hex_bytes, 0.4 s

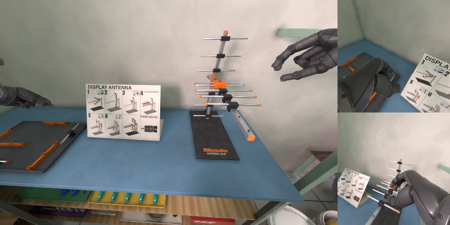R 284 93 305, -60 72 35, -5 -47 88, 24, tips 15 28 124, 24 66 125, 6 66 125, -10 40 66, -22 39 59. L -526 258 448, 45 77 45, 74 -5 -67, 18, tips 16 -24 124, 15 -70 125, 6 -43 74, -10 -41 66, -21 -39 59. Base. Head 9 29. Camera 516, -1 58 82, 100 2 0

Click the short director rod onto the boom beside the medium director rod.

800800800800800800C0E8008008008008008008008008008008008008008008006115B1917A718175A9CFF800800800800800800800800800800800800800800800800800800800800
